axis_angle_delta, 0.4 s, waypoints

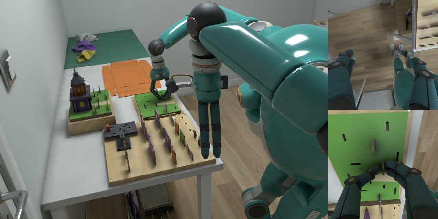R 458 -398 22, -4 0 -100, -96 -26 4, 13, tips 0 -15 145, 12 14 147, -12 15 146. L 329 308 272, 0 0 -100, 0 -100 0, 126, tips 0 75 145, 12 -74 147, -12 -74 147. Base. Camera 392 857 631, 4 -88 -48, -100 -1 -7

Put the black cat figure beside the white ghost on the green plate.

right position: -0.1 0.5 3.4; rotation: 0.57 -0.37 0.73 0.7; gripper: 1.4; thumb: 0.0 -0.1 0.0; index: 0.0 0.0 0.0; middle: 0.0 0.0 0.0
base: 0.0 0.0 0.0
